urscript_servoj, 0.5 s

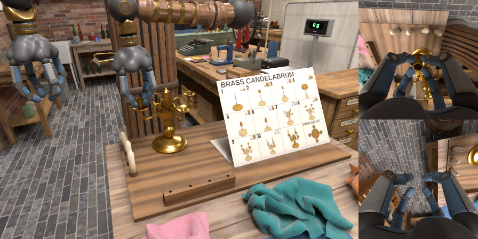R joints 81 99 -113 127 83 -66 10, 487 -435 284, 0 0 -100, 81 58 0, 40, tips 0 -30 179, 30 0 179, 0 30 179, -30 0 179. L joints 7 63 -85 97 64 -100 134, 537 -154 237, -2 4 -100, -69 -72 -2, 33, tips 0 26 179, 26 0 179, 0 -27 179, -26 0 179. Torso joints 561. Base. Camera 1278 -249 515, -86 27 -44, 32 95 -4
servoj([1.4060, 1.7224, -1.9752, 2.2117, 1.4458, -1.1569, 0.1779]) # right
rq_move(203) # right
set_thumb([0.000, -0.030, 0.179]) # right
set_index([0.030, 0.000, 0.179]) # right
set_middle([0.000, 0.030, 0.179]) # right
set_ring([-0.030, 0.000, 0.179]) # right
servoj([0.1179, 1.0983, -1.4920, 1.6946, 1.1184, -1.7376, 2.3410]) # left
rq_move(212) # left
set_thumb([0.000, 0.026, 0.179]) # left
set_index([0.026, 0.000, 0.179]) # left
set_middle([0.000, -0.027, 0.179]) # left
set_ring([-0.026, 0.000, 0.179]) # left
set_torso([0.561])
set_base([0.000, 0.000, 0.0000])

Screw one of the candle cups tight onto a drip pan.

rq_move(202) # right
servoj([0.1157, 1.1008, -1.4947, 1.6942, 1.1170, -1.7404, 2.3398]) # left
rq_move(230) # left
set_thumb([0.000, 0.018, 0.179]) # left
set_index([0.018, 0.000, 0.179]) # left
set_middle([0.000, -0.018, 0.179]) # left
set_ring([-0.018, 0.000, 0.179]) # left
set_base([0.000, 0.000, -0.0001])
